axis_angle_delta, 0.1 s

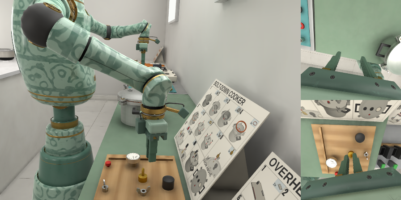R 344 -519 89, 0 1 -100, 15 -99 -1, 13. L 411 329 254, 0 0 -100, -13 -99 0, 60. Base. Camera 242 -1114 422, 15 95 -27, 99 -14 4

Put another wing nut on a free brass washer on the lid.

right position: -1.2 -4.4 -1.3; rotation: -0.93 -0.35 0.11 0.3
left position: 0.0 0.0 0.0
base: 0.0 0.0 0.0
